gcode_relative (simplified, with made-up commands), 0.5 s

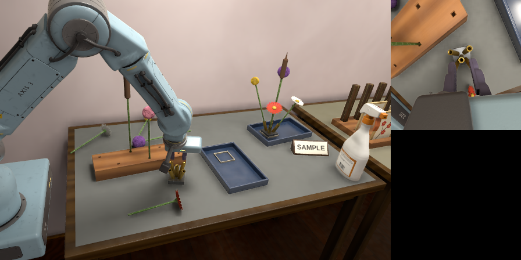R 555 58 98, 13 39 -91, 94 -34 -1, 24. Base. Camera 330 -659 628, 32 80 -50, 94 -33 7

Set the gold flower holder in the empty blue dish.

G91 G1 X0.2 Y1.4 Z-25.4 A-0.5 B-0.1 C0.5 S23.6
